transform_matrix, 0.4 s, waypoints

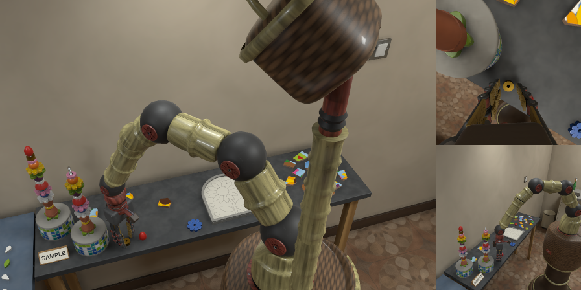R 613 -143 773, 0 0 -100, -32 -95 1, 40. Base. Camera -21 705 2047, 24 -73 -64, -95 -30 -1
matrix: 0.948 -0.319 -0.005 0.613 -0.319 -0.948 -0.004 -0.143 -0.003 0.005 -1.000 0.773; gripper: 0.040
base: 0.000 0.000 0.000

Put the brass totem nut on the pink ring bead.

matrix: 0.950 -0.313 0.001 0.612 -0.313 -0.950 -0.008 -0.143 0.003 0.008 -1.000 0.761; gripper: 0.035
